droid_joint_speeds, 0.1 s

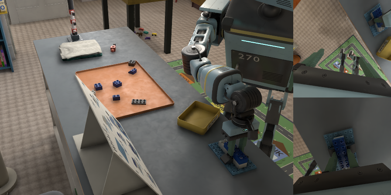R joints 117 -3 -83 54 80 -91 8, 608 33 45, 1 1 -100, 75 -67 0, 30. L joints 151 48 -94 117 -66 97 -110, 428 205 235, 0 0 -100, 0 -100 0, 110. Torso joints 309. Base. Camera 1453 129 780, -74 -39 -55, -46 89 0

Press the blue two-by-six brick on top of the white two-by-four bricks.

[0.00, 0.00, 0.00, 0.01, 0.00, 0.00, 0.01, 1.00, 0.00, 0.00, 0.00, 0.01, 0.00, 0.00, 0.00, 0.00, 0.001, 0.000, 0.000, 0.00]
